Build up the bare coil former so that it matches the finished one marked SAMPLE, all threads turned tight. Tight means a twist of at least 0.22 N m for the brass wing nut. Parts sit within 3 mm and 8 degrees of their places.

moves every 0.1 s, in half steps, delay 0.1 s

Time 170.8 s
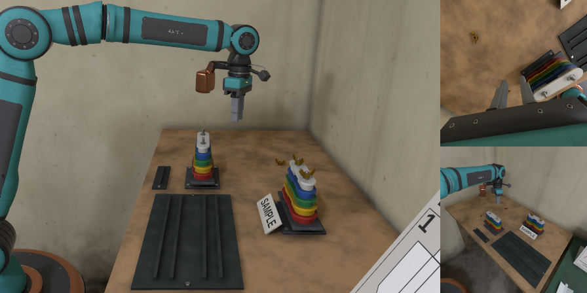C519 R520576532500600500459499409025

R615566540502524499500
R613572540502524499500
R609578539500522500500
R604580536499522498500
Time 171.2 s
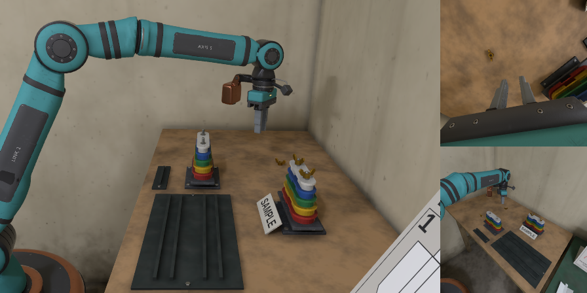C519 R537585538499600500448500414025

R590582531501520497500
R574576525501516497500
R550564516
R530548510502506499500
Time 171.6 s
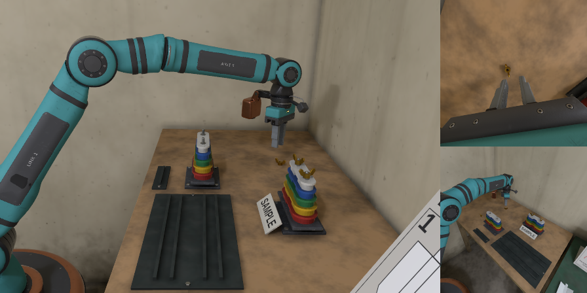C519 R552600543500600500439500421025

R514532505
R503518500
hold
hold
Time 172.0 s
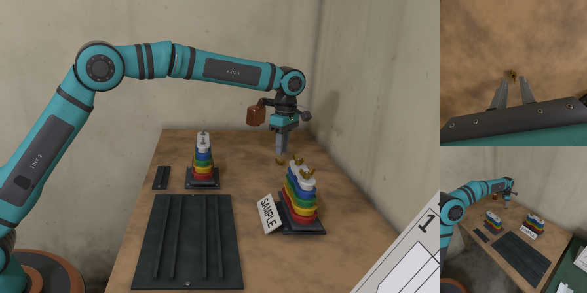C519 R554604544500600500438500421025

hold
R499498498
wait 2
R497500500500498500500
R496506501500494500500
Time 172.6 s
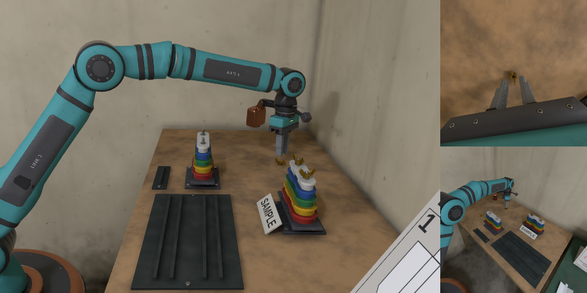C519 R554605544500600500438500421025

R496518501
R497526500
R497532500
R499530498
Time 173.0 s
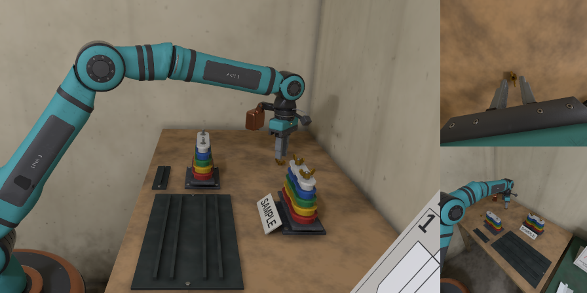C519 R554609544500600500440500420025

R497528500
R496522498
R499514498
R499506498
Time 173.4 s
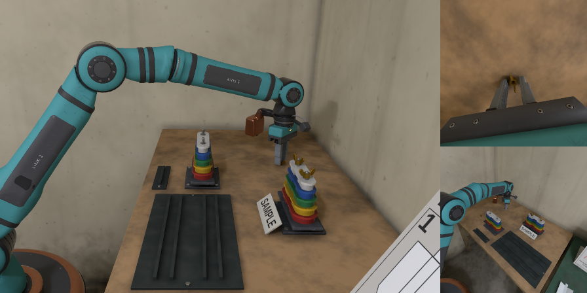C519 R554613544500600500440500420025

R499500498
R499498498499500498482
hold
R497496500
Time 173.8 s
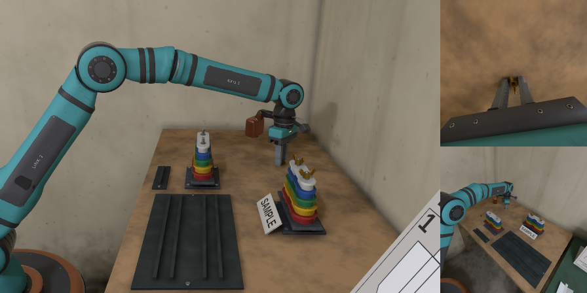C519 R554614544500600500440500420015

R497496500500500500500
hold
hold
R498484497
R494470495
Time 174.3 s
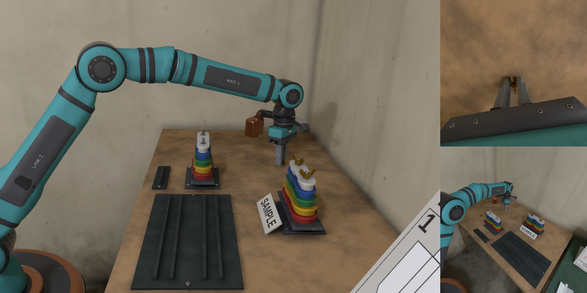C519 R554613544500600500440500420015

R479446485
R464426475
R440412460
R423408447
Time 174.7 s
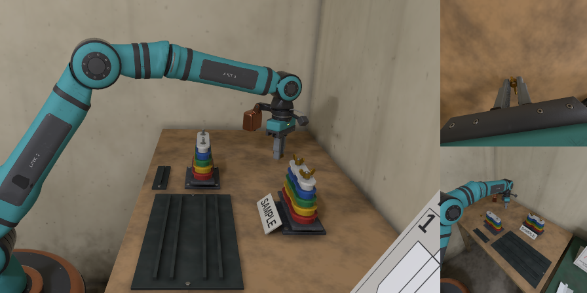C519 R549604541500600500440500420015

R409414438
R403418433
R399424431
R396428427
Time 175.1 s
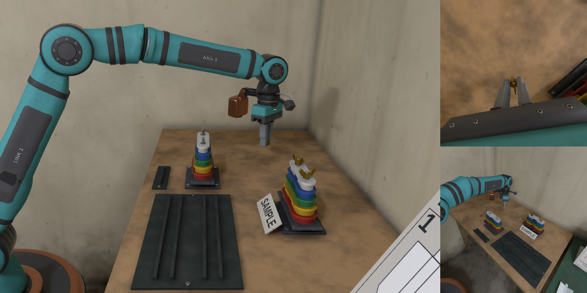C519 R535591531501600500440500420015

R394432427
R392436425
R391440427
R390444425
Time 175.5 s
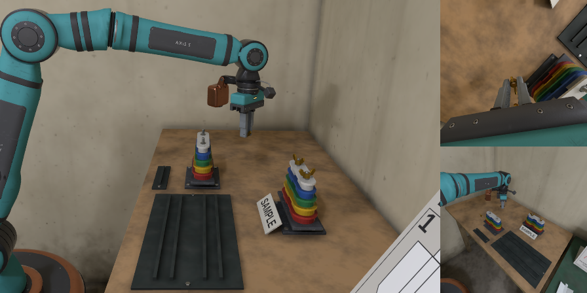C519 R520582521501600500441500420015

R388448423
R388454423
R394466427
R404480434
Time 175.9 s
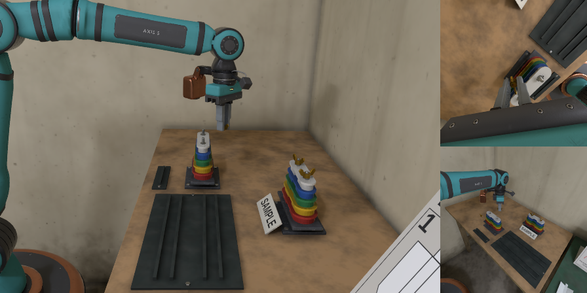C519 R501574508501600500440500420015

R429498451
R453512467
R475516483
R490514493
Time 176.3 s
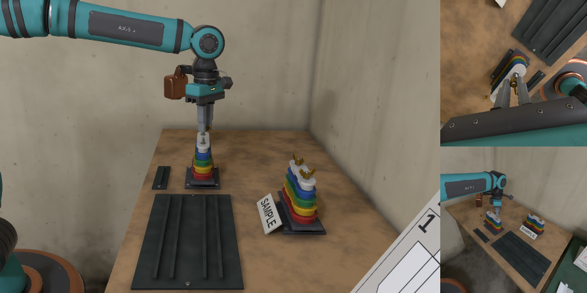C519 R492574502500600500440500420015

hold
hold
R497498500
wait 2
R499504498
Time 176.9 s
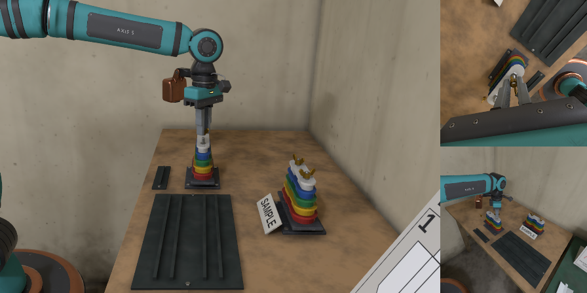C519 R492576501500600500440500420015

R499512498
R499518498
R499520498
R499520498
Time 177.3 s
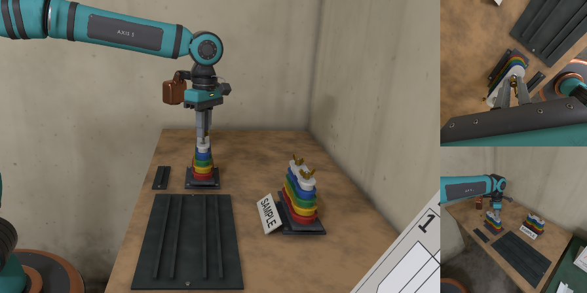C519 R492578501500600500440500420015

R499518498
hold
hold
hold
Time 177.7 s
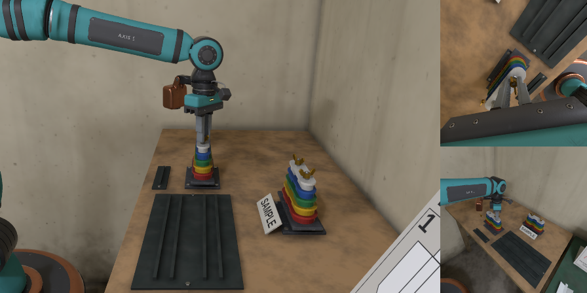C519 R492581501500600500440500420015

R498500497500532500500
R498500497500566500500
R498500497500594500500
R497500497500598500532
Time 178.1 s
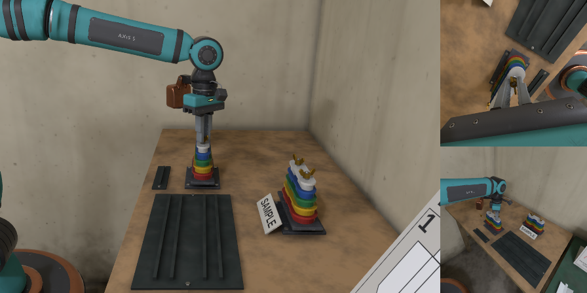C519 R492581501500600500426500433015

R497500498500574500500
R497498498500544500500
hold
R496496499
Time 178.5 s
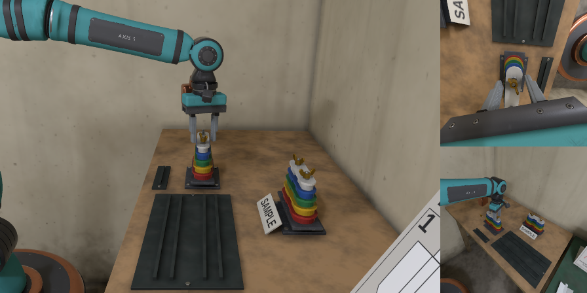C519 R492581501499600500406499466047

R488488498
R481480493
R483480471
R486486449
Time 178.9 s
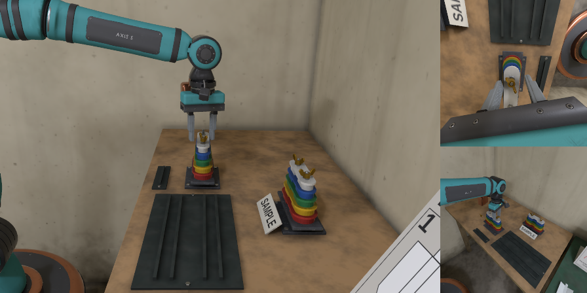C519 R490580500500600500405499467047

R473494444
R455496459
R439498494
R438496527
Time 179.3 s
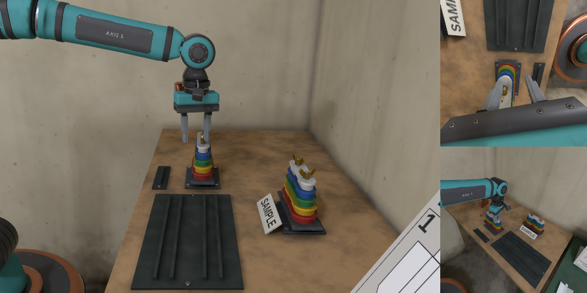C519 R485579493500600500406500467047

R457498557
R483498573
R518500565
R544500545
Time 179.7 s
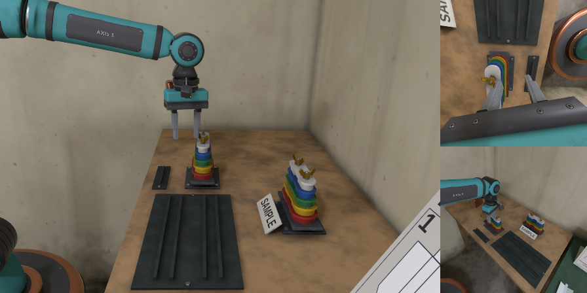C519 R481579503500600499405500467046

R558498503
R557498469
R536498438
R511498425
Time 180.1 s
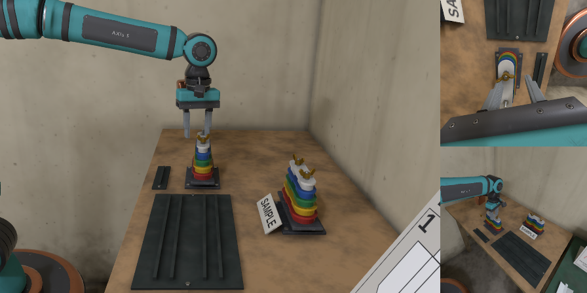C519 R489579501499600500406499467047

R476498435
R449498457
R437498497
R440498532
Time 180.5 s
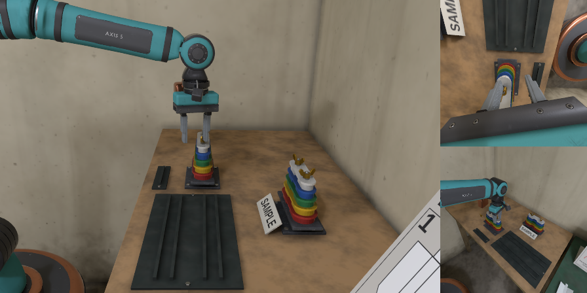C519 R484579494500600500406500467047

R462498561
R490498573
R522498560
R546498537
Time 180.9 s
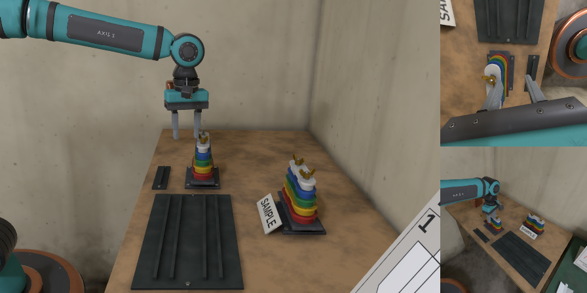C519 R481579503500600499405500467046

R558498497
R555500462
R533498435
R505498424
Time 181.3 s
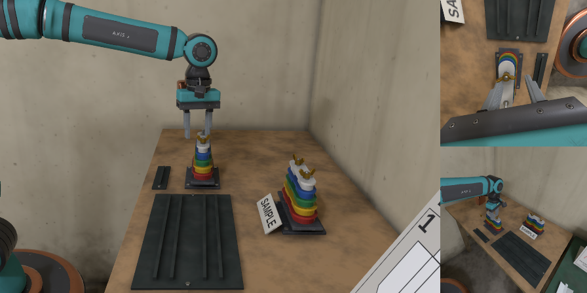C519 R489579502499600500406499467046

R471498437
R447498465501500498500
R437498505
R442498539
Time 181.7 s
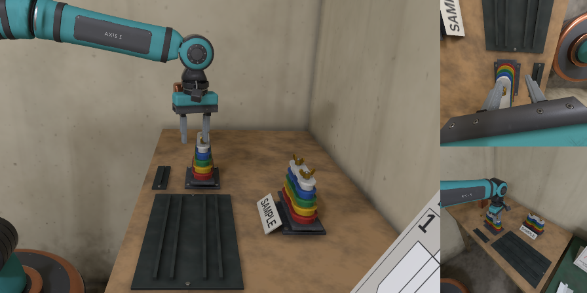C519 R485579493500600500406500467047

R465498564
R494498572
R527498558
R551498530
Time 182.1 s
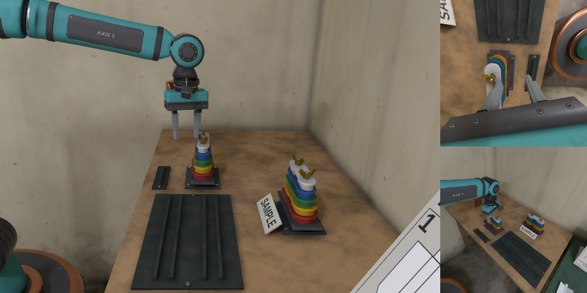C519 R481579502500600500405500467046

R558498490
R553500457
R527498433
R499498423
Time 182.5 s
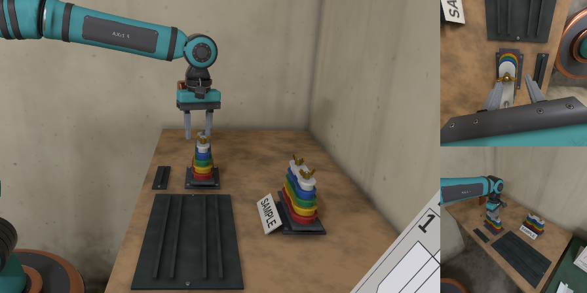C519 R489580501500600500406500467047

R465498441
R442498471
R438498512
R444498546
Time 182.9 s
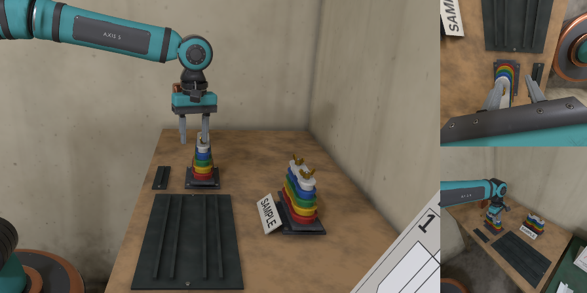C519 R483580494500600500406500467047

R471498566
R500498572
R532498553
R553498525
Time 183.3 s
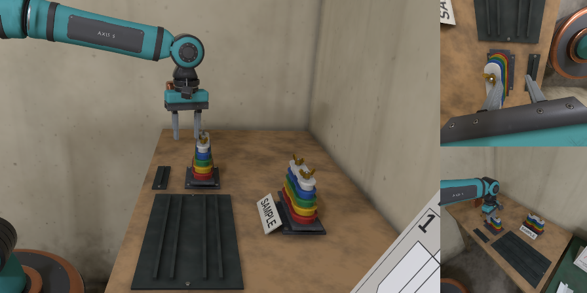C519 R482580504500600500405500467046

R554498485
R544500458
R533504465
R525510488
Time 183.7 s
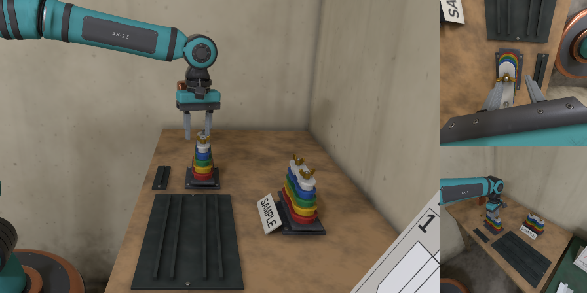C519 R489580501500600500406500467047

R518510502
hold
hold
hold
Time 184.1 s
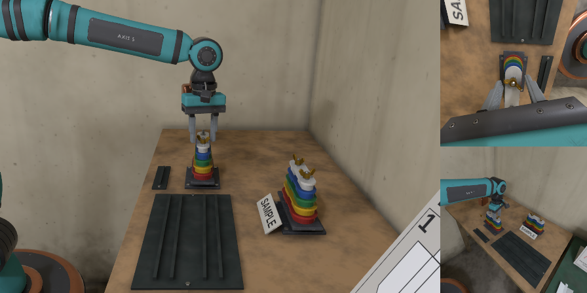C519 R492581501500600500406500467047

hold
R498498499500500500460
hold
hold
hold
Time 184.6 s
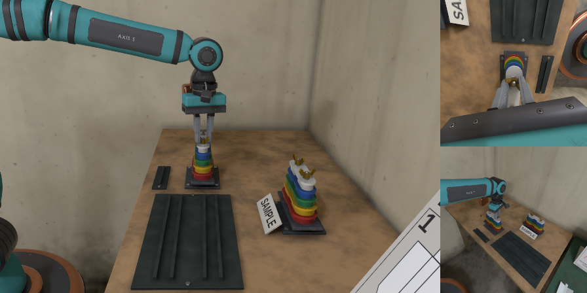C519 R492581501500600500406500467014

hold
hold
R496496499500524500500
R496496499500566500500
R496498499500604500500
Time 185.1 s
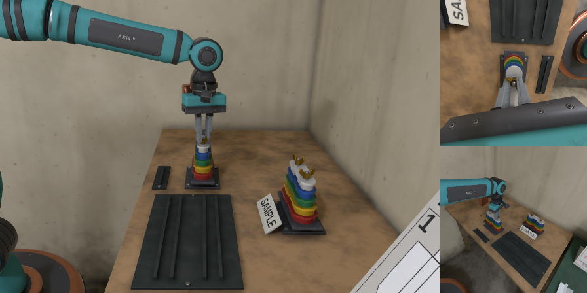C519 R492581501500600500404500472014

R496498499500628500500
R496498500500638500500
R496498500500642500500
R496498499500644500500
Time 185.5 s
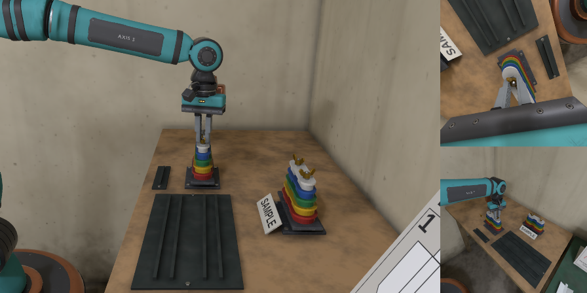C519 R492582501500600500407500538014

R497498499500646500500
R497498500500646500500
R496498499500646500500
R496498498500630500500
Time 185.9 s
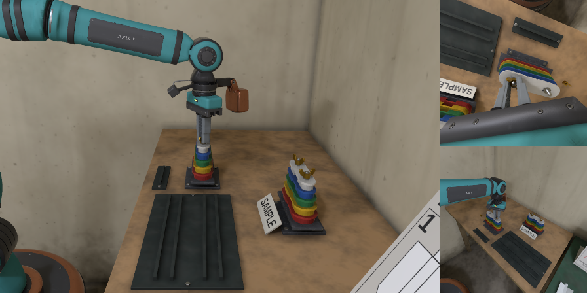C519 R492582501500600500452500588014

R496498499500604500500
R496498500500572500500
R496498498500548500500
R496498498500528500500
